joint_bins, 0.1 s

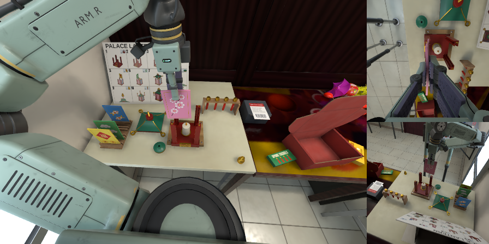R joints -79 113 53 117 -131 -105 37, 543 50 293, 1 -7 -100, 100 1 1, 4. Torso joints 603. Base. Camera 232 5 546, 63 4 -78, 7 -100 0

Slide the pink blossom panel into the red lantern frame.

129 126 129 132 129 130 125 1 128 128 128 128
